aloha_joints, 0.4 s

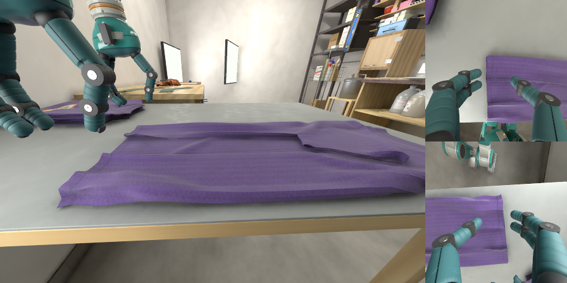R joints 125 0 -69 83 93 -94 2, 290 225 99, -1 0 -100, -30 96 1, 49, tips 0 -34 146, 12 33 147, -12 33 147. L joints 106 90 -76 110 -76 81 -26, 482 301 95, 1 -9 -100, 35 -93 9, 50, tips 0 34 146, 12 -33 147, -12 -33 147. Torso joints 386. Base. Head 15 25. Camera 185 24 142, 88 23 -42, 26 -97 0
[1.850, 1.568, -1.324, 1.913, -1.326, 1.417, -0.452, 0.39, 0.000, 0.034, 0.146, 0.012, -0.033, 0.147, -0.012, -0.033, 0.147, 2.181, 0.006, -1.202, 1.451, 1.618, -1.643, 0.039, 0.39, 0.000, -0.034, 0.146, 0.012, 0.033, 0.147, -0.012, 0.033, 0.147, 0.386, 0.000, 0.000, 0.000, 0.260, 0.435]

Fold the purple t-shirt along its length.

[1.979, 1.532, -1.448, 1.920, -1.353, 1.450, -0.441, 0.39, 0.000, 0.034, 0.146, 0.012, -0.033, 0.147, -0.012, -0.033, 0.147, 2.184, 0.007, -1.200, 1.453, 1.618, -1.644, 0.040, 0.39, 0.000, -0.034, 0.146, 0.012, 0.033, 0.147, -0.012, 0.033, 0.147, 0.385, 0.000, 0.000, 0.000, 0.260, 0.435]
